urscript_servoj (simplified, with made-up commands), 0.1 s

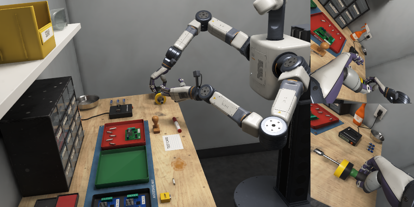R joints -51 130 37 108 74 -37 70, 593 -260 52, 1 14 -99, 100 -5 0, 24, tips 15 26 124, 21 65 126, 3 67 125, -13 67 122, -27 62 109. L joints 55 45 -60 118 28 -26 144, 563 -2 177, 12 -99 6, -96 -10 24, 79, tips 15 0 125, 24 -94 125, 6 -94 126, -10 -40 66, -22 -39 59. Torso joints 643. Base. Camera 798 1356 684, -10 -91 -40, -98 15 -9
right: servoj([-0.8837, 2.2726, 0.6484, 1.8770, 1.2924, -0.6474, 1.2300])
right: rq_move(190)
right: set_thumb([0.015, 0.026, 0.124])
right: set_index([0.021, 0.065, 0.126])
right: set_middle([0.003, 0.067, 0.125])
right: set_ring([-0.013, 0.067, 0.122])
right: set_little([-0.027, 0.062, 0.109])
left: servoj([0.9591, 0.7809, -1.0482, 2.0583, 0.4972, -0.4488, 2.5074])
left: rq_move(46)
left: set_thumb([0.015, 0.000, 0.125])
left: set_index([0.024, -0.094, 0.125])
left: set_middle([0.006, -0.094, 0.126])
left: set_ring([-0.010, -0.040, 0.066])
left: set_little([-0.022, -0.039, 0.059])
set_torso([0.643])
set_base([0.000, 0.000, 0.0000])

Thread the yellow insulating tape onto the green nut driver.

right: servoj([-0.9232, 2.2720, 0.6514, 1.8743, 1.2392, -0.6366, 1.2672])
right: rq_move(229)
right: set_thumb([0.015, 0.053, 0.115])
right: set_index([0.020, 0.049, 0.120])
right: set_middle([0.005, 0.056, 0.121])
right: set_ring([-0.012, 0.063, 0.121])
left: servoj([0.9628, 0.7810, -1.0481, 2.0595, 0.4999, -0.4513, 2.5078])
left: rq_move(47)
left: set_ring([-0.010, -0.041, 0.066])
left: set_little([-0.021, -0.039, 0.058])
set_torso([0.641])
set_base([0.000, 0.000, -0.0001])
